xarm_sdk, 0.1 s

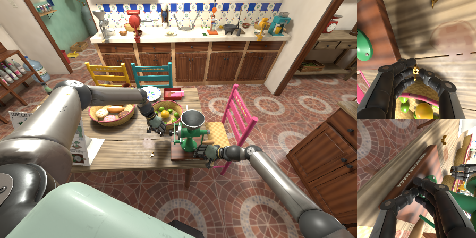R 544 70 46, 9 75 -66, 9 65 75, 0, tips 0 -5 142, 23 2 146, 0 8 148, -23 2 146. L 595 336 65, 7 -27 -96, -10 96 -28, 10, tips 0 13 144, 23 -10 145, 0 -15 147, -23 -8 145. Base. Camera 128 30 783, 63 24 -73, 36 -93 0
right.set_servo_cartesian([543.8, 69.6, 45.9, 131.1, -0.4, 172.7])
right.set_gripper_position(0)
right.move_thumb(0.0, -4.9, 142.2)
right.move_index(23.0, 2.1, 145.8)
right.move_middle(0.0, 8.4, 148.3)
right.move_ring(-23.0, 2.3, 145.5)
left.set_servo_cartesian([595.4, 336.2, 65.0, -163.8, 2.4, -173.6])
left.set_gripper_position(68)
left.move_thumb(0.0, 13.1, 143.8)
left.move_index(23.0, -9.7, 145.2)
left.move_middle(0.0, -14.7, 147.0)
left.move_ring(-23.0, -7.9, 144.9)
base.move(0.0, 0.0, 0.0)

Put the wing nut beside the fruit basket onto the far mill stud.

right.set_servo_cartesian([542.9, 69.1, 38.9, 130.2, -0.6, 172.9])
right.move_thumb(0.0, -8.0, 143.2)
right.move_index(23.0, 2.5, 146.0)
right.move_middle(0.0, 4.5, 147.0)
right.move_ring(-23.0, 2.7, 145.7)
left.set_servo_cartesian([594.0, 331.7, 83.8, -148.1, 3.8, -170.2])
left.set_gripper_position(0)
left.move_thumb(0.0, 6.3, 141.0)
left.move_index(23.0, -7.3, 144.2)
left.move_middle(0.0, -5.4, 143.7)
left.move_ring(-23.0, -6.0, 143.9)
